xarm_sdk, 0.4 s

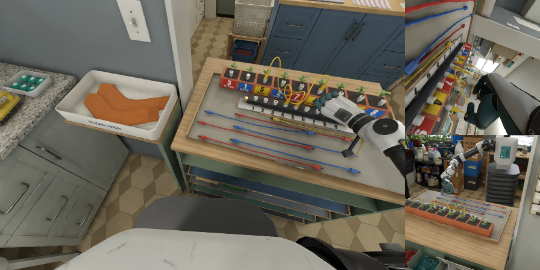R 548 -447 149, 91 -26 -32, 31 95 10, 11, tips 17 28 106, 17 65 108, 6 43 74, -10 40 66, -21 39 59. Base. Head 3 57. Camera 68 -2 631, 53 3 -85, 6 -100 -1
arm.set_servo_cartesian([547.8, -447.4, 149.2, 162.4, 70.3, 145.4])
arm.set_gripper_position(95)
arm.move_thumb(17.3, 28.4, 106.3)
arm.move_index(17.5, 65.2, 107.7)
arm.move_middle(6.5, 43.2, 74.3)
arm.move_ring(-10.0, 39.9, 66.2)
arm.move_little(-21.5, 39.3, 59.4)
base.move(0.0, 0.0, 0.0)
head.move(3.3, 56.9)

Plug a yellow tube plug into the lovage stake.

arm.set_servo_cartesian([528.5, -461.6, 124.0, 176.7, 59.7, 158.5])
arm.set_gripper_position(100)
arm.move_index(17.4, 64.9, 107.6)
arm.move_middle(6.5, 43.1, 73.8)
arm.move_ring(-10.0, 39.9, 66.3)
arm.move_little(-21.2, 38.7, 58.9)
